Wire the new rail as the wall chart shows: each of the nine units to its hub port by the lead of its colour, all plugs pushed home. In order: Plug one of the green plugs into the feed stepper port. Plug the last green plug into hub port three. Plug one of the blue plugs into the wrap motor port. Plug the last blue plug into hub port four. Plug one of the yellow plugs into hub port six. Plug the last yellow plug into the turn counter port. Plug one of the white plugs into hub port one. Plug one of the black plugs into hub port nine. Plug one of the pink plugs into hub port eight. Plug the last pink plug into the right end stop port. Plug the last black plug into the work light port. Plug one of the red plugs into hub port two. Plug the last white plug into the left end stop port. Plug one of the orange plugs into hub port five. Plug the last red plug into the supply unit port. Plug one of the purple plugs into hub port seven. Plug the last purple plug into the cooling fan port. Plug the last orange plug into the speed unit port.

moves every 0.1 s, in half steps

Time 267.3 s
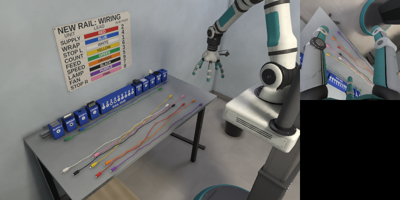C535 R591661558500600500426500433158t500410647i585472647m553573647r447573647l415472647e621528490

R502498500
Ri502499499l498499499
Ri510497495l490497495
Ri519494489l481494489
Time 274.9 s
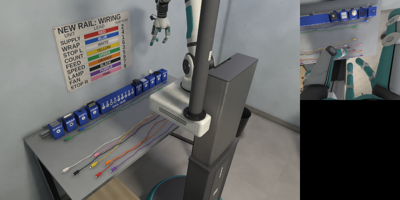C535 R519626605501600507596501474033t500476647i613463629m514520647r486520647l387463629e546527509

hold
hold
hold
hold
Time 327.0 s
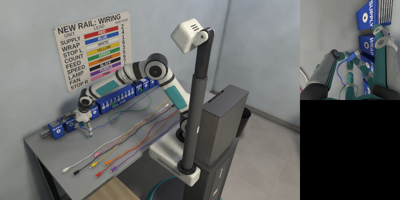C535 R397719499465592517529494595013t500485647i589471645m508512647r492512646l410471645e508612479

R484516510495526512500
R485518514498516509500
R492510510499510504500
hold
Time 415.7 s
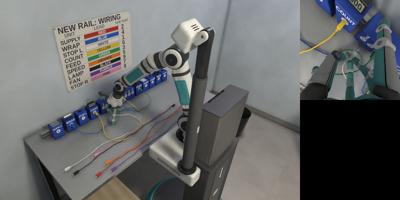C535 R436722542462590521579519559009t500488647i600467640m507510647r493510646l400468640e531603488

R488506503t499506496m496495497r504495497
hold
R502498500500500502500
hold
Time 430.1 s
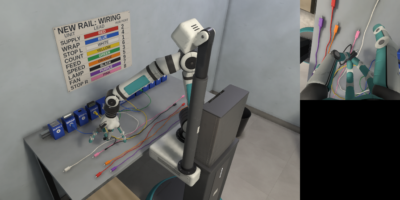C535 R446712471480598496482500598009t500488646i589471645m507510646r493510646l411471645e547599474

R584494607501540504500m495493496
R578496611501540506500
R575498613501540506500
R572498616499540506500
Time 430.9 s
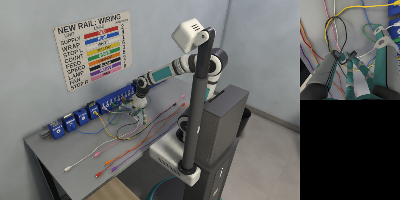C535 R476711518470595507538505592009t500488646i589471645m507510647r493510646l411471645e568600466

R550502628498536509500
R542502632498536509500
R537504633496536509500
R527508635496534509500
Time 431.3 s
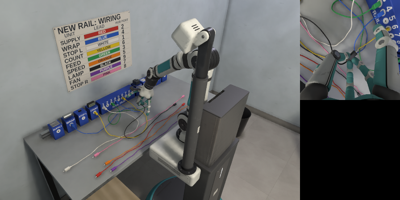C535 R487712550466593513564513576009t500488646i589471645m507510647r493510646l411471645e558599472

R517510636498530509500
R503516631498526509500
R491522622498522507500
R477528598499514504500
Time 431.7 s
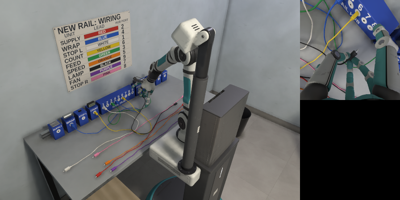C535 R488716578463591517577520561009t500488646i589471645m507510647r493510646l411471645e547601491

R467530574501508504500
R465528552
R471524534
R483514516t500507497m496493496r504495497
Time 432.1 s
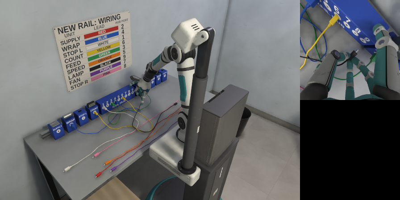C535 R481722590462591518578521558009t500488646i589471645m507510647r493510646l411471645e541605505

Rt500506497m497494496r504496497
Rt500505497
Rm497495497
hold
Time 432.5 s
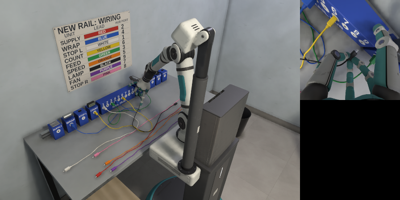C535 R480723590462591518578521558009t500487646i589471645m507510646r493510645l411471645e540606505

hold
R502500500
R501500498
hold
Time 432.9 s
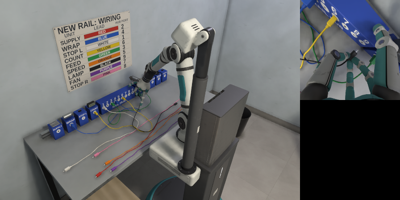C535 R480723590462591518578521559009t500487646i589471645m507510647r493510645l411471645e540606505

hold
hold
R496500507t500504498i501500500m497496497r502498498l499500499
R491502513502502500500t500503499i503499498m498497498r502498499l497499498
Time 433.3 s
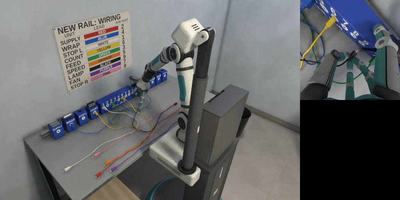C535 R479723591462591518578521558010t500487646i590471645m507510646r493510645l411471645e540606506

R490504511t500502499i506498497r501499499l494498496
R492504508t500503499i508497496r501499500l492497496
R496508507i508497496l492497496
R499512504i505498497l494498497
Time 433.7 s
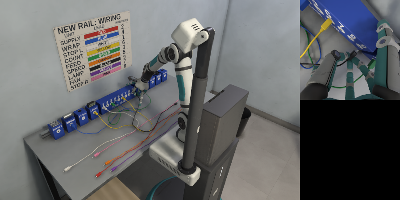C535 R477725593463591519579520558010t500487647i599468640m507510646r492510646l401468640e538607508

Ri503499498m499498499r501499499l497499498
Ri503499498l498499498
R502498500i503499498l497499498
Rt500502499i503499498l497499498
Ri502499498l497499498
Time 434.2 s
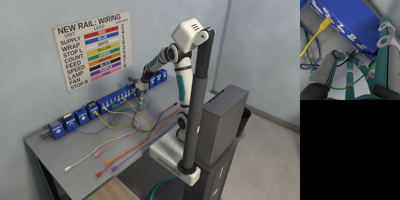C535 R477726593463591519579520558011t500487647i602467638m507511647r492511646l398467638e538608509

R497500503500500502500i502499498r501500500
R491504506499498502500
R490502509i502500499l499500499
R492498508
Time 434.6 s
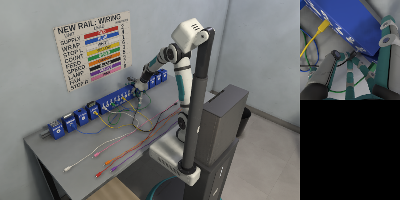C535 R476727595462591518578521559011t500487647i604466636m507511647r492511646l396466637e537609511

R497494505
R501490504500500500500
R501488504500500498500i501500499r501499499l499499499
R500490502498500499500
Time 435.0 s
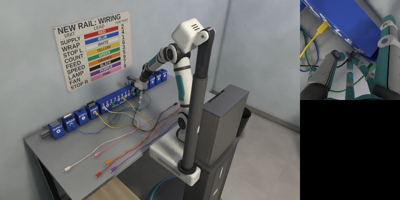C535 R475725596462591518578521559011t500487647i605466636m507511647r492511646l395466636e537609511

R499490502498500499500
R501490504500500498500
R500494502500500498500
R500496500i499500500
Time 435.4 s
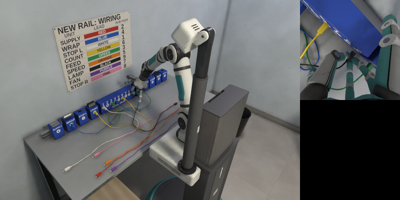C535 R475724596464592516579521558011t500487647i606466635m507511647r491511646l395465635e537609511

hold
hold
Rt500507496m497493496r506494496
R502498501500496502500t500515490i498500502m492487491r510488491l502501502
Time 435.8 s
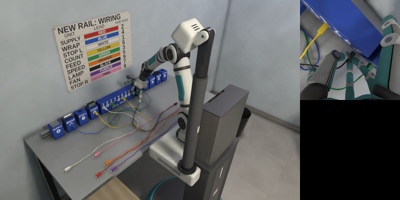C535 R475724596464592516579521558011t500487647i605466635m507511647r491511646l395465635e536609511

R501498504500494502500t500523484i497501503m488481485r514483486l506502504
R498496507t500523484i495502504m488481485r514483486l506502504
R494496508i494502504l506502504
R492498508i494502504l506502504
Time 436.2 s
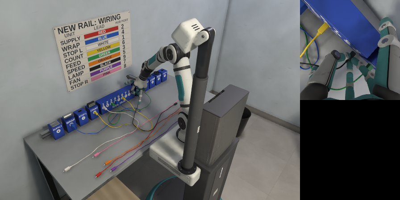C535 R475724596463592515577521560008t500488646i600468639m505510646r492510645l401467639e536609512

R492498510i493502504m489482486r513483487l507502504
R490496511i493502504l507502504
R489498513
R489498515i495502503r514483486l504502502
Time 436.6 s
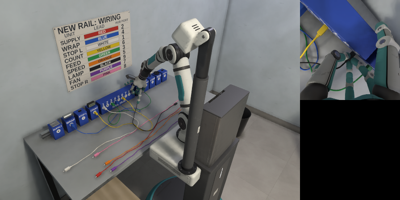C535 R474724597463592514577521560008t500488646i593470643m504510645r491510646l408470644e536610513

R491500513
hold
hold
R500500502500500500500
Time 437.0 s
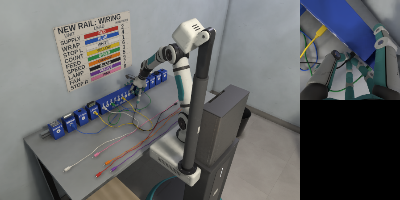C535 R473724598463592514577522560008t500489645i590471645m504510645r490510646l410471645e535610514

hold
R499500502
hold
R502498500500500500500
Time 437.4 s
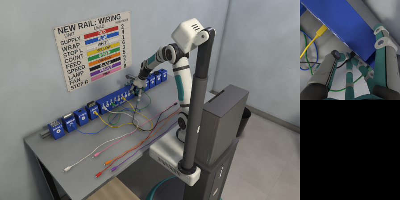C535 R473724597463592514577522560008t500489645i591471645m504510645r491510646l410471645e535610514

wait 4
R502498500
hold
hold
hold
R500498502t500521485i500499499m490483487r513484487
R496498507502502501500t500512492i504498498m495490493r508491493l492497496
R492496510504502501500t500499499i512496493m503500499r501501499l484495490
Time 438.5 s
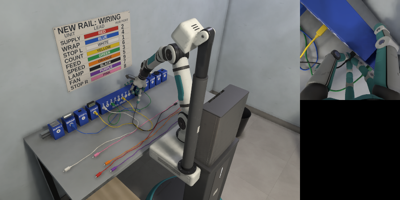C535 R474724597463592513577522560008t500488645i591470644m505510646r491510646l410471645e535610514

Rt500493501i520494486m507505501r498505501
Rt500493501m508505501r499505500l488496491
Rt500493501m506506502r499504500l490497492
Rt500498501i505498495r499502501
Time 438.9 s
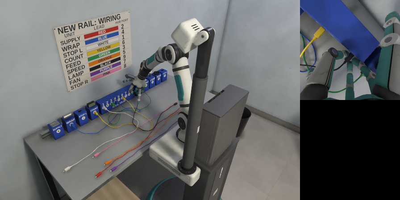C535 R473724599463592515577521560019t500481646i610464631m507512644r489515646l392465633e535610514

Rm507506503l495498496
Rt500501500m508506503
Rm509506504r500499500
hold
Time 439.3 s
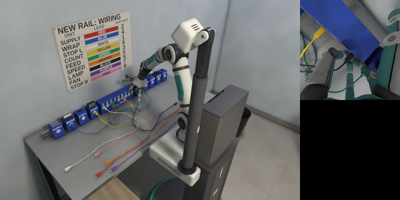C535 R473724598463592515577521560021t500481647i613463629m508514645r488516647l387463629e535610513

R502492501m510506504
R504482499t500498500m511507504r499501500
R507472496m511506503
R509466485502498500500t500498500m511505502r499502499
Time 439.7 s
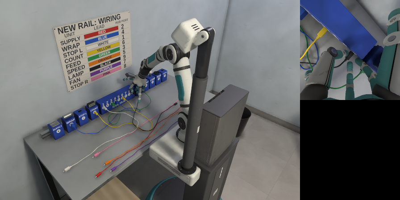C535 R474720598463592516577521560028t500479647i613463629m514520648r488516647l387463629e536609512

R504464466501492498500t500498500m509504501r499502500
R494466444503484495500t500498500m504502500r499502500
R483474424504476493500m496498498
R475482405506470490500m493496498
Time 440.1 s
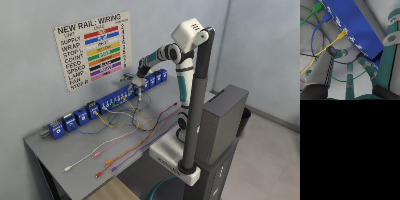C535 R471714584465593514569515571033t500477647i613463629m518522648r487518647l387463629e539605502

R467488391505464488500
R463492381505460488500
R460496378505458488500
R458500377505458488500
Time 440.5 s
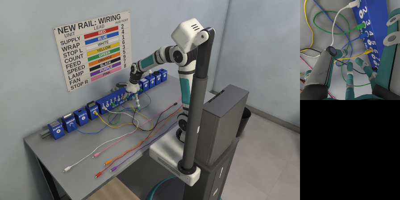C535 R463713558471595509545506589030t500477647i613463629m514519647r487518647l387463629e541601490

R456502377504458491500
R456502379502456491500
R458504379502456491500
R456508379502456491500
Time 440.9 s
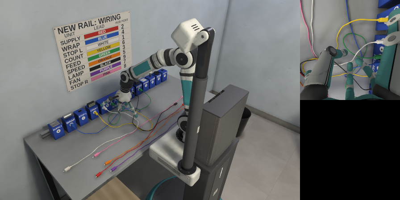C535 R453714530476597504514500599030t500477647i613463629m514519647r487518647l387463629e542600483

R454510379502456491500
R454510379500456492500
R456510379499456494500
R455514381499456494500
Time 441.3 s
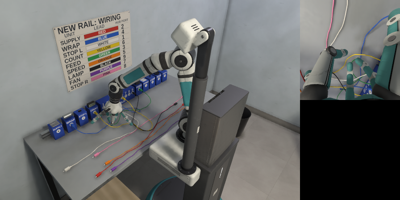C535 R443717503482598498480498598030t500477647i613463629m514519647r487518647l387463629e538601480

R453516382499456494500
R455518383497456497500
R459518391497460497500
R462522404497464497500
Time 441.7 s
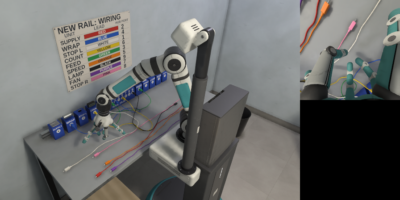C535 R433721478487599493451499587030t500477647i613463629m514519647r487518647l387463629e528603477

R468524421496470499500
R477524440496478501500
R486524460498486500500
R492522477498490500500
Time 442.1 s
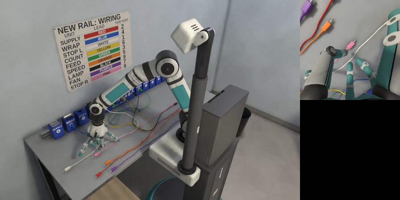C535 R429727466489599490438501578030t500477647i613463629m514519647r487518647l387463629e520606474

hold
R500500498
hold
hold
R504516491498504499500t500503500m498498500r502497500
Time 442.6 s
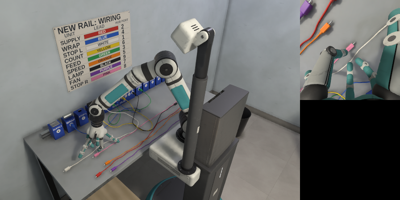C535 R428728465489599490437501577030t500477647i613463629m514519647r487518647l387463629e518607474

R506530482498508499500t500502499i500500501m499498499r502498499
R504534485t500505498i498501502m497496498r503495498l502501502
R502528493t500502500i500500501m499498500r501499500l501500500
R502518500t500502499i499500501m499498499r502498499l501500500
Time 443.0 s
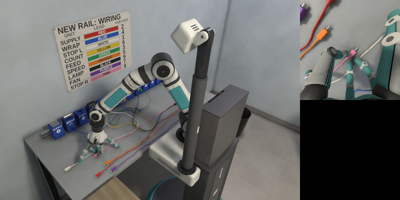C535 R428735462490599489439503580022t500481645i612464630m512516646r489515646l389464630e514609473

R502510501t500498501i501500499m501501501r500500501l499500499
R502504501t500502501m498498501r502497501
Rm498498501
R502504500t500504500m497496500r502497500
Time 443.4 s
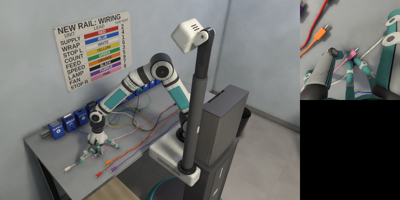C535 R428736463489599489439502580020t500481646i612464629m511516647r491513646l387464629e514609473

Rt500505500m497495500r502496500
R503504497t500505500m497496500r502497501
Rt500503500m497496500r499501501
Rt500499500m496495500
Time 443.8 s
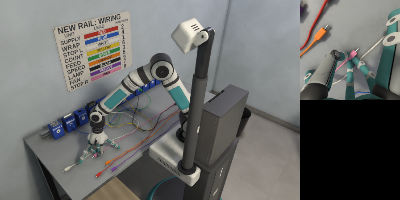C535 R428736463489599489439502580011t500486647i613464629m508511647r493510646l387464629e514609473

Rt500499499m496495499r498502500
R504498499t500505498i499500501m498497497r502497499
R504490501t500510496i496501503m497495496r505495498l505501504
R502474501t500513494i494502505m496493495r506492496l506502505
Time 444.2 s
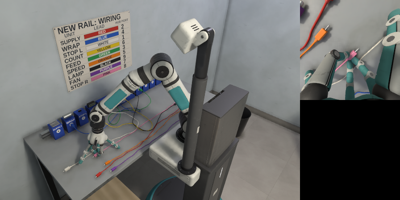C535 R428736463490599489439502580009t500486647i612464630m507510647r493510646l388464630e514609473

R502462500t500509495i494502505m496493495r504494496l506502505
R502458500t500507497i494502505m496494496r503494497l506502505
R502460500i494502505l506502505
R502474500t500507496i494502504l506502504
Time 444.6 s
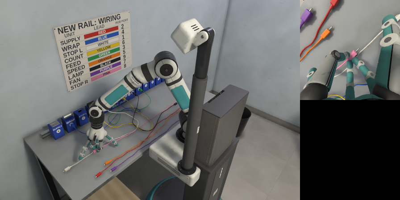C535 R428728463489599489439502580009t500487647i605466635m507510647r493510646l395466636e519607473

Ri494502504l506502504
Ri493502504l506502504
R502498501i493502504r503494496l507502504
Ri494502504l507502504
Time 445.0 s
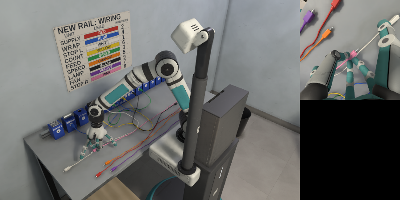C535 R428726463490599489439502580009t500487647i597469641m507510647r493510646l403469641e519607473

Ri495501503m497494496l506502503
Ri495501503l505502503
R504490507500504500500
R511472520500510500500
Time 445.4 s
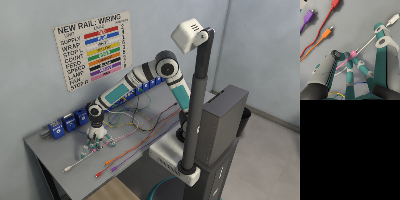C535 R428726463490599489440503580009t500487647i592470644m507509647r493509646l409471644e520606473

R523464542502518501500
R535468566504528501500
R542476587506536501500
R550480603507544502500
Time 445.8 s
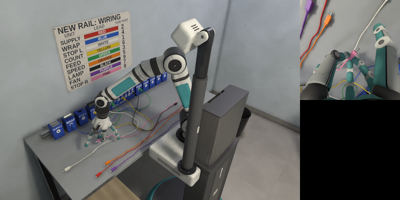C535 R435719477487599494458500591009t500487647i590470645m507509647r493509646l411471645e529603476

R555486614507548504500t500508495i499501500r503493496
R558490620508550506500t500509495m496494496
R558494620506552507500t500510494m495493495r504492495
R559496622506552509500t500510495
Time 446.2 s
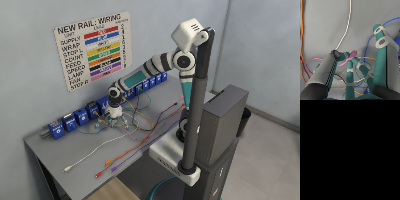C535 R447717503482598504495495600008t500487647i589471645m507509646r493509646l411471645e541600479

R557498624506550509500m496493496
R557500622507550511500
R555502623505552513500
R555504624503550514500
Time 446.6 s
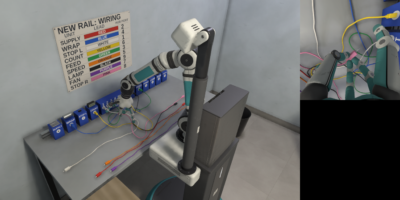C535 R459717530477596514533494594008t500487647i589471645m507509647r493509646l411471645e546599480

R555504624504550516500
R553508625504550516500
R550510622504548516500
R545510619502544518500
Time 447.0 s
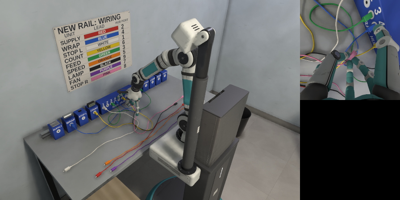C535 R470719558473593525566499575008t500487647i589471645m507509647r493509646l411471645e545600485

R539512608502538516500
R531514593501532514500m494493495r505494496
R518516574503524512500
R506518556502516508500
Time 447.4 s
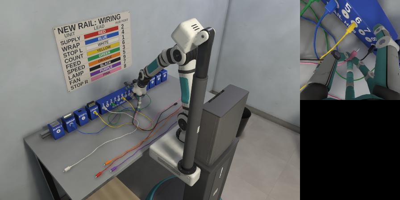C535 R476722578470590532582507557008t500487647i589471645m507510647r493509646l410471645e541602494

R500512535501508504500
R499506515t500507496m496495496r503495497
R500500502
R501498498502500500500
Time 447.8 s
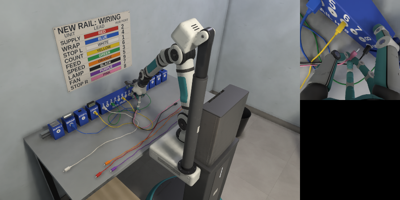C535 R476724583469589533584509554009t500487647i589471645m507510646r493509646l410471645e539603498

hold
hold
R494500508t500506497i501499500m497496498r503497498l499500499
R487502514500498500500t500505497i504499499r502497498l497499498
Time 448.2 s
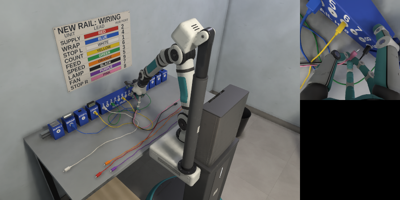C535 R475724584470589533584508554009t500487647i589471645m507510646r493510646l410471645e539604498

R486504512t500504498i506498497m498497498r502498499l494498497
R490504509i507498496m498497498l493497496
R493508506i507498496r502498499l493497496
R497510505500498500500i506498497l494498496
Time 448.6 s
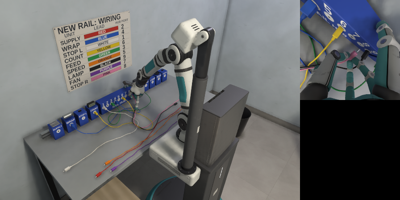C535 R472726586470589533583508555010t500487647i597469641m507511647r492510647l405469642e537605501

R500508502t500504498i504498497l494498496
R502502500500500500500i503499498
Rt500503499r502498499l494498496
Ri503499498m499497499
